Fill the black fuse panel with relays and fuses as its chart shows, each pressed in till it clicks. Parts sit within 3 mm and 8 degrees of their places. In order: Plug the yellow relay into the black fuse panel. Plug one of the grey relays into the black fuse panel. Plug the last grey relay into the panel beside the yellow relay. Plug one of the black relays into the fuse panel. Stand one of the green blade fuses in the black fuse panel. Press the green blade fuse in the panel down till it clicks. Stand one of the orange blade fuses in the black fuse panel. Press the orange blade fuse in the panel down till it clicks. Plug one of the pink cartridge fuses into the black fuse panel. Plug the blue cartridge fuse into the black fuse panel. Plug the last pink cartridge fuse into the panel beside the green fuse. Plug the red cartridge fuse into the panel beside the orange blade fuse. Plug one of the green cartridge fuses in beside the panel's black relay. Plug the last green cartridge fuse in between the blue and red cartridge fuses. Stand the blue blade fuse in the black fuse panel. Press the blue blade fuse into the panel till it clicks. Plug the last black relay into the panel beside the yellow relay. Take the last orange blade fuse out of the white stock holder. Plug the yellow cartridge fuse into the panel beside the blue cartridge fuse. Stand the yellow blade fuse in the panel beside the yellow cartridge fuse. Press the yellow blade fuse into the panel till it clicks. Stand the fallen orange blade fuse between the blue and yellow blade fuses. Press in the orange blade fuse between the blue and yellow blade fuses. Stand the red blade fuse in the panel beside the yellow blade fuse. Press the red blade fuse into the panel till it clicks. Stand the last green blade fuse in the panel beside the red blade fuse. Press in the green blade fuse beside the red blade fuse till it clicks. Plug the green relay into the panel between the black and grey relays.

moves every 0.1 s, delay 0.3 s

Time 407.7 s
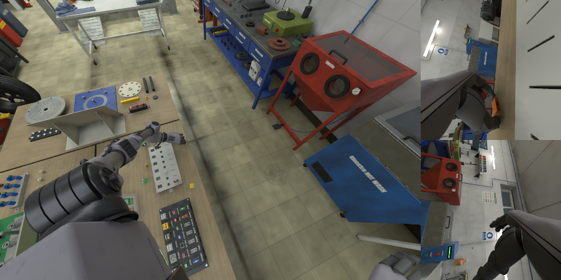C561 R626622213595530497519448583096t515488623i526605624m505606625r484606622l460602603e550621116 L447725376532578553408513537023t513479624i523427626m505456574r489460566l473463559e409629308

Lt502495500i499506500
Lt502494500i499507500
Lt502495500i499507499
Lt502497499i499505498
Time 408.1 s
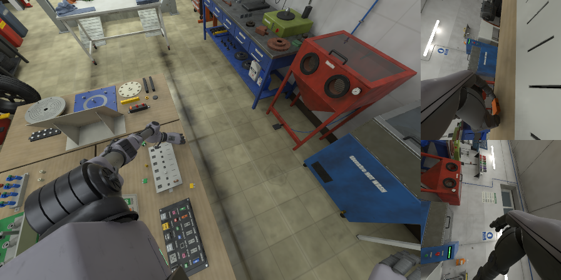C561 R626622213595530497519448583096t515488623i526605624m505606625r484606622l460602603e550621116 L447725376532579553408514537018t513477624i522432626m505456574r489460566l473463559e409629308

Lt502493498i499509497m500500498r500500499l500500499
Lt503489497i499513496m500500497r500500497l500500497
L500501499t503488497m500500497
L500499499m500500497r500500497l500500497
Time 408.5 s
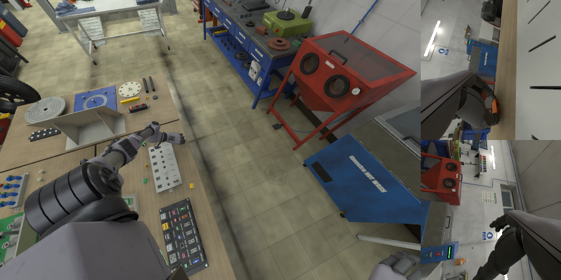C561 R626622213595530497519448583096t515488623i526605624m505606625r484606622l460602603e550621116 L448725376533579552408514537014t513474624i522434626m505456574r489460566l473463559e410629309

L499496500m500500497r500500497l500500498
L499485501t502491498i499510497m500500497l500500498
L499473501t502494499i500507498m500500497r500500497l500499498
L499465500t502496499i500506498m500500497r500499498
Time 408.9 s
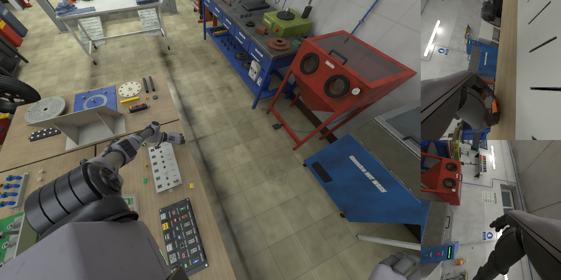C561 R626622213595530497519449583096t515488623i526605624m505606625r484606622l460602603e550621116 L448725375533579552408514536013t513473624i522435626m505456570r489460562l473463556e409629308

L500465499t501495499l500499499
L502476499i500505499r500499499
Lt501492499i500506499l500499500
Lt501494499i500505499
